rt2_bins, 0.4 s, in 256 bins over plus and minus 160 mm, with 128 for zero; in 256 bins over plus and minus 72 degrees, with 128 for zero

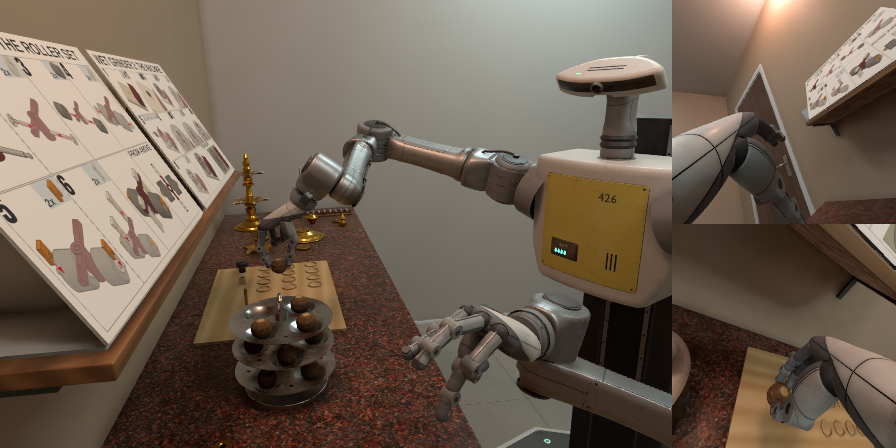R 653 -413 179, 4 5 -100, 70 -71 0, 26, tips 15 28 134, 25 71 135, 7 70 135, -11 46 61. L 722 213 237, 89 3 -46, -44 -23 -87, 104, tips 9 10 133, 25 -111 135, 7 -113 136, -11 -44 71. Base. Camera 1027 575 558, -46 -85 -27, -87 49 -5

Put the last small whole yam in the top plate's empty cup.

0 179 200 142 128 127 138 226 127 127 128 128 128 128 128 128 128 128 128 128 128 128 128 128 128 128 0 128 128 128 128 128 128 128 128 128 128 128 128 128 128 128
